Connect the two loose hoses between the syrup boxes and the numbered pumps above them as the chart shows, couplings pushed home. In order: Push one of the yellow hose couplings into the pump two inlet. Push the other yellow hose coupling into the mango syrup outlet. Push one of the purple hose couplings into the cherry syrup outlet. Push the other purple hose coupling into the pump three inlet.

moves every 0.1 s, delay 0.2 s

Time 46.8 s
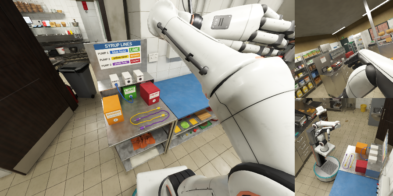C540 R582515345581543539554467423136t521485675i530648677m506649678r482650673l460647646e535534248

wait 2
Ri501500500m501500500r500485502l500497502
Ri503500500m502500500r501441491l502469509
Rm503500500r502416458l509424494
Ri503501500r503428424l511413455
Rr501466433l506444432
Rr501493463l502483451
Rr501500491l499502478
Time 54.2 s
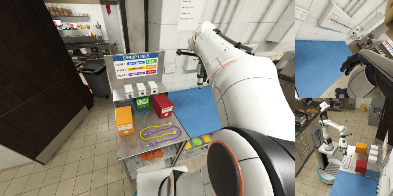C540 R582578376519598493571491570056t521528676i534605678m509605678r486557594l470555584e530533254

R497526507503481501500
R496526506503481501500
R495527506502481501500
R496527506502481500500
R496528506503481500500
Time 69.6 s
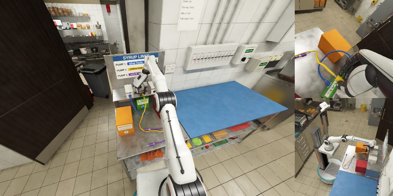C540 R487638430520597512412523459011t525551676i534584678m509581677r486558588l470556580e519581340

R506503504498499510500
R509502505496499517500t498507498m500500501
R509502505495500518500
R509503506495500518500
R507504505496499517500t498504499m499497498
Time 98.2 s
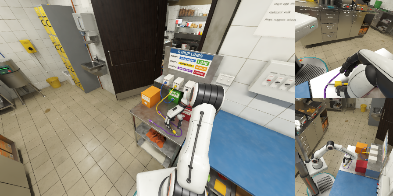C540 R555682368512593465401511495048t521532676i534602678m509602678r486557594l470555585e553558320

R500500501502497502500
R500499500
R499499499501498501500
R499499500501498502500
R499499500501498502500
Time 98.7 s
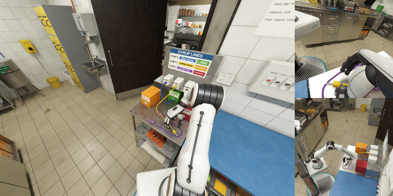C540 R555681369510594467401508492056t521528676i534605678m509605678r486557594l470555585e553558320

R500499500502498502500
R500499500502497502500
hold
R499499500501498501500
R499499500502498502500
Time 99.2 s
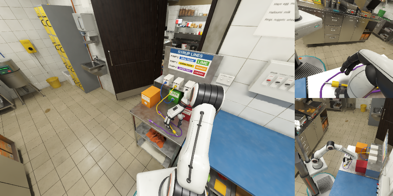C540 R555681370508595470401505487056t521528676i534605678m509605678r486557594l470555585e553558320

R499499500502498502500
R500499500501497502500
R500499500501497501500
R500500500501498501500
R499499499501498502500
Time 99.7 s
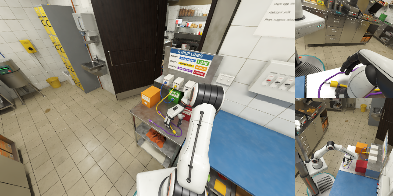C540 R554681371507596473402502483056t521528676i534605678m509605678r486557594l470555585e553559320

R499499500502498502500
R500499500502498502500
R500500500501498502500
R500500500501498501500
R499500500501498501500
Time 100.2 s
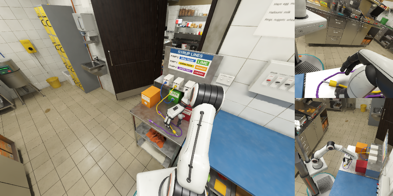C540 R554681371504597476402499479056t521528676i534605678m509605678r486557594l470555585e553559321

R499499500502497502500
hold
R500499500501498501500
R499499500501498502500
R499500500502498502500
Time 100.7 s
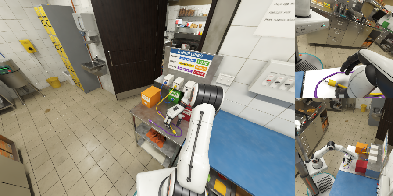C540 R554682372503598478403497475056t521528676i534605678m509605678r486557594l470555585e554560321

R500500500502498502500
R500500500501498502500
R499500501501497502500
R499500502502497501500
R498501502502498501500
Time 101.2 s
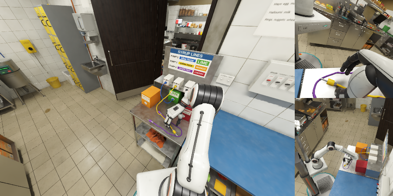C540 R553682373500598481405494470056t521528676i534605678m509605678r486557594l470555585e554560322

R498501502501499501500
hold
hold
R500499499
hold
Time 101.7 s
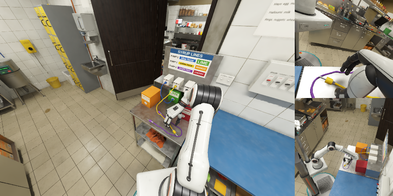C540 R553683374499599483406493468056t521528676i534605678m509605678r486557594l470555585e554561323

R501501497t500504500i500496500m500496500
R503504491500499500500t500510500i500491500m500491500
R506508486t500512500i500488500m500488500
R506511487501499500500t500511500i500489500m500489500
R505514489500499501500t500501500i500498500m500499500
R503514493500499500500i500499500m500499500
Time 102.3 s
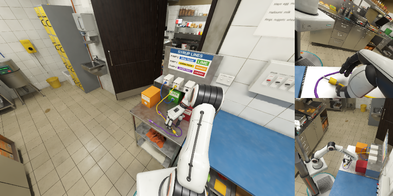C540 R554685371499599483406493467036t521538676i534595678m509595678r486557594l470555585e555561322

R502513495500499500500t500502500i500498500m500498500
R500512497t501506499i500496499m500496499r500500499l500500499
R500511498t500500501i500499500m500499500r499500500l500501500
Rt500499500i499500500l500501500
R499504498t500505499i499497499m500497499r500500499l500500499
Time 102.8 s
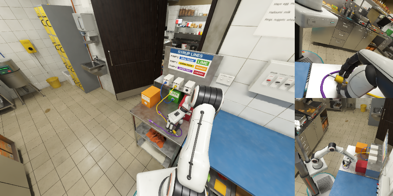C540 R556693368499599483406493466027t522543676i534590678m509591677r486557593l470555584e557564324

Rt500512497i499493498m500493498r500500496l501500496
Rt501516496i499491498m500491497l501501496
Rt500510497i500496499m500496498r500500496l501501496
Rt501509497i499493498m500497499r500500496l501501496
Rt501511497m500496499r500501496
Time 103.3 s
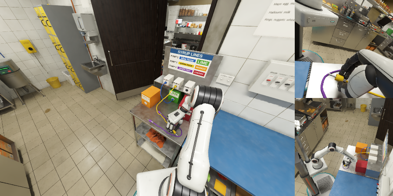C540 R556693368499599484406493466015t522550674i533587677m509585676r486557590l470556581e557564324

Rr500501496l500501497
Rr500501496l500501497
Rr500501496l500501497
Ri499493498r500501496l500501497
Rl500501497
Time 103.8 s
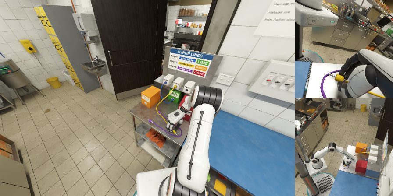C540 R556693368499599483406493466014t522550674i533587677m509585676r486558584l470558576e557564324

Rm499496499r499502498
hold
hold
Rt501512497r500502499
hold
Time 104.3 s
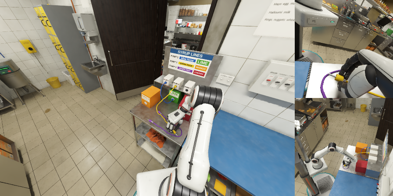C540 R556693368499599483406493466014t522550674i533586677m508584676r486560580l469559572e557564324

hold
hold
R499499499t501515496i499490498m500494498
R499496499t502518494i499489497m500493497
R499491499t502519494i499488497m500492497
R500487498t501514496i499491498m500494498
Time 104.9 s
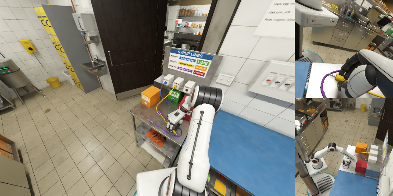C540 R556693368499599483406493466014t522550675i533587677m508584676r486561579l469559572e557564324

R500485498t501513496
R500486499
R500490500t501514496i499490497m499493498
hold
hold
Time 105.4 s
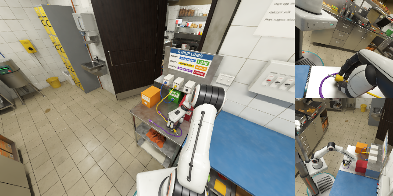C540 R555687368499599483406493465014t522550675i534586678m509584677r486561579l469559572e556561321

hold
hold
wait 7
B501505496
B502513488
B503522480
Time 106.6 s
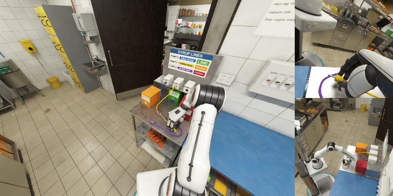C540 R555686368499599483406493465014t522549676i534585678m508583677r486561579l469559572e556560321

B504529474
B506537466
B507544460
B509551454
B510556449
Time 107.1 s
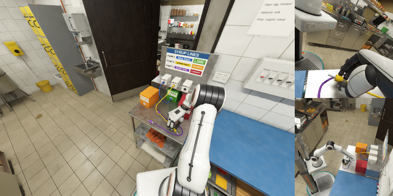C540 R555686368498599483406493465014t522549676i534585678m508583677r486561579l469559572e555560321

B511560444
B512564442
B512567439
B513568437
B513569436
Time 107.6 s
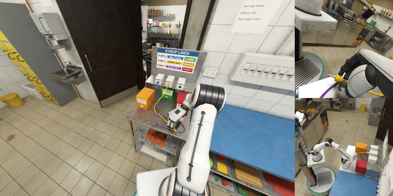C540 R555686368498599483406493465014t522549676i534585678m508583677r486561579l469559572e555561321

B513570436
B513568438
B512565440
B511562443
B510556449
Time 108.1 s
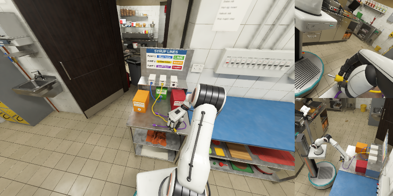C540 R556686368498599483406493465014t522549676i534585678m508583677r486561579l469559572e556560321

B509550453
B508545458
B506539465
B505532471
B504523479
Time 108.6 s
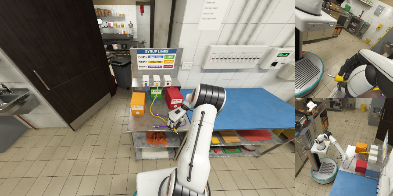C540 R556686368499599483406493465014t522549676i534585678m508583677r486561579l469559572e556560321

B502515486
hold
hold
hold
hold
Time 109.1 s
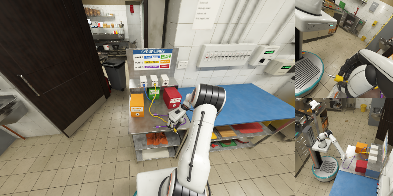C540 R556686368499599483406493465014t522549676i534585678m508583677r486561579l469559572e556560321

hold
R492490496
R482481493
R467478491t502517495i498490497m500492497
R455482489499501499500
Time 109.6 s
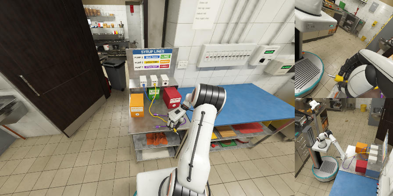C540 R554685367498599483406492466014t522549676i534585678m508583677r486561579l469559572e555559320

R451486490495504496500
R453489492491507493500t502520493i498488496m499491496
R460492495490509491500t502523492i498487495m499490495
R466494496490510489500t502524492i498486496m499489495
R471494497491512489500
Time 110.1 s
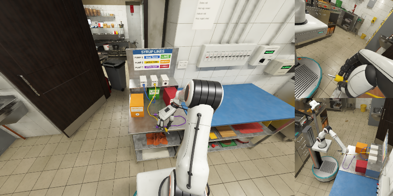C540 R532676363504597476404497471013t522549676i534585678m509583677r486561579l469559572e543551314

R472494498493513489500
R470494497496514488500
R469493497498514489500
R469493497501516490500
R471493498504517491500
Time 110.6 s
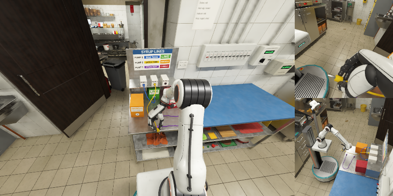C540 R516673361519589459402517491013t522550676i534584678m508583677r486561579l469559572e534549313

R472493497506517493500
R473493497507517495500
R476494498507517496500
R479494499508518497500
R481494499508518497500
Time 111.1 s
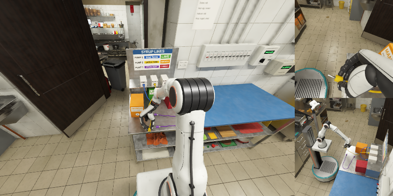C540 R500670360521587456408533522013t521550676i534584678m508583677r486561579l469559572e528543302

R482495499508518497500
R483496499507518498500
R485496499507518499500
R486496500507518499500
R487496500506518498500
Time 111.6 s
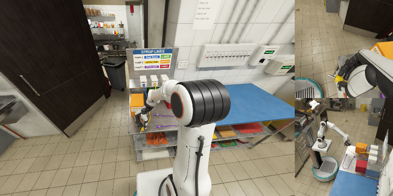C540 R489668360513591461424535555013t521550676i534584678m508583677r486561579l469559572e526537290

R488497501505518498500
R489498501505519499500
R490498500505519499500
R490498500504519498500
R490498501503519498500
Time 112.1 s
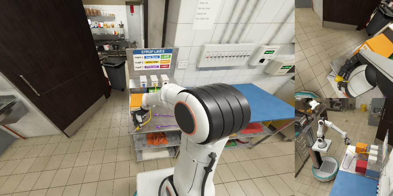C540 R481667361504594466450531581013t521550676i534584678m508583677r486561579l469559572e526535280

R491499502503519498500
R493500502503518498500
R493500501502519498500
R493500502502519498500
R494501502501519498500
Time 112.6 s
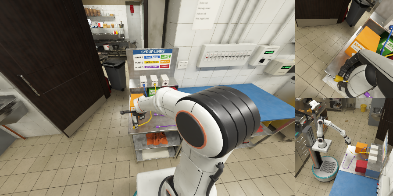C540 R475667362496596472483527595013t521550676i534584678m508583677r486561579l469559572e525534276

R495502502501519498500
R496502502500519498500
R496501503499519498500
R496502504499519498500
R497504503499519497500
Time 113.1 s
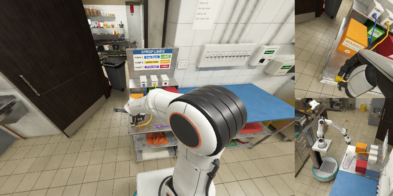C540 R472668364490596476519526595013t521550676i534584678m508583677r486561579l469559572e522535277

R497504503498519497500
R498504504497518497500
R499505505496518496500
R500505505495518496500
R500506505495518495500
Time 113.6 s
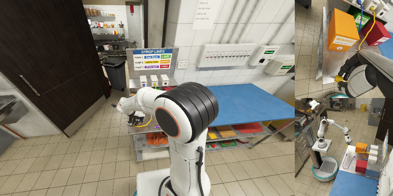C540 R469670366486596477552527581012t521550676i534584678m508583677r486561579l469559572e515537284

R501507505494517495500
R502508506494517494500
R503508506495517494500
R503508506495517493500
R504509506497517492500
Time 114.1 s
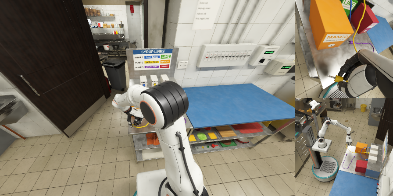C540 R469673369486595473578527556012t521550676i534583678m508583677r486561579l469559572e506543296

R505510506499517492500
R505509505502516492500
R505508504505516492500
R504507502509515492500
R503506501511514493500t503523493m500489496
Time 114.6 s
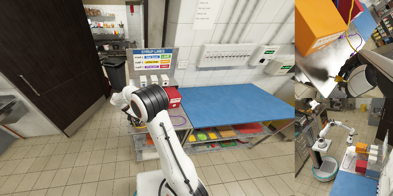C540 R471678373491596473595516527012t521550676i534583678m508583677r486561579l469559572e498553307

R502505501513513495500t503525491i497487495m500488495
R502505501514512496500t503519494i498490496m500491496
R503504501515511497500t503518495i498490497
R502504501514510498500
R501504502512508499500t503520494m499490496
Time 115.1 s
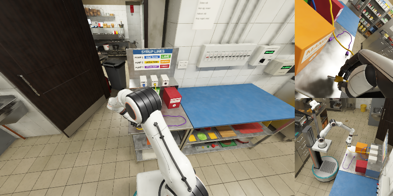C540 R473682375499600496600501503013t520549676i534583678m509583678r486561579l469559572e494556308

R501504503509506499500t503523493i497488496m499489496
R501502502t503526491i497487495m499487495
R501500501501501500500t504527490i497486495
Rm499486494
hold
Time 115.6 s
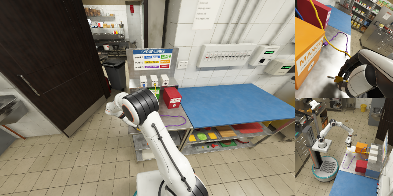C540 R474685378502599515599499490012t520549677i534583678m509583678r486561579l469559572e492556307

hold
hold
R502499498
R503499498
hold
hold
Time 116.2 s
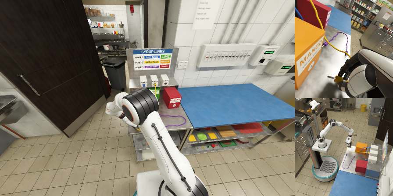C540 R474685378502599514599499490012t520550676i534583678m509583678r486561579l469559572e492556307

hold
R502498509501502500500
R502497519501503500500
R503498524502504500500
R503498525503505500500t503524492i497487496m500488495
R502498523502504500500t503521493i498489496m500489495
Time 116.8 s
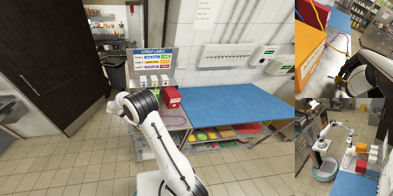C540 R474684382503599515599499488012t520550676i534583678m509583678r486561579l469559572e492558309

R502498519502503500500t503519494m500490496
R502499511t503521493m499489495
hold
Rt503520494m499490496
Rt503522493i497488496m499488495
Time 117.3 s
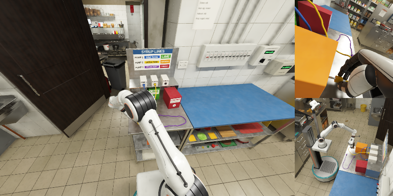C540 R475684393504598518598499482012t520549677i535582678m510583678r486561579l469559572e491564315

Rt504526491i497486495m499487494
R500499500t504528490m499486494
R500499502
R500499504
R501499504
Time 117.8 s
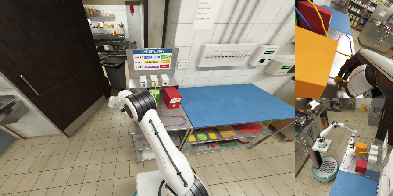C540 R475684394504598518598499482012t520549677i534582678m509583678r486561579l469559572e491563315

R501499504500500501500
R501499504t503524492i497487496m499488495
Rt503522493i497489496m499489495
Rt503520494m499490496
hold
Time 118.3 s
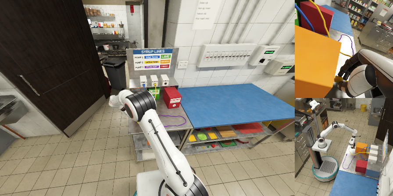C540 R475684396503598518598500482012t520549677i535582678m510583678r486561579l469559572e491565316

Rt503523493i498488496m499488495
R501499500t504527491i497486495m499487494
R501499503t504528490m499486494
R501499505i497485495
R501499506t503525491i498487495m499487494
